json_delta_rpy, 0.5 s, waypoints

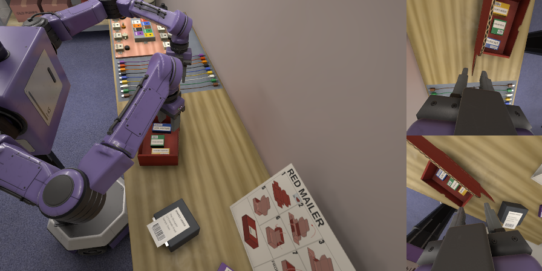R 501 -127 273, 3 8 -100, 71 -70 -4, 45. L 554 140 232, -3 -14 -99, -100 8 1, 30. Base. Camera 489 -613 832, 16 59 -79, 98 -15 9

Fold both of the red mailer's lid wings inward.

{"right": {"position": {"x": 26.7, "y": -39.2, "z": -13.8}, "rotation": {"roll": 1.9, "pitch": -3.2, "yaw": 37.2}, "grip": 0.44}, "left": {"position": {"x": 0.1, "y": 0.2, "z": -0.2}}, "base": {"forward": 0.4, "left": 0.0, "turn_left": 0.0}}
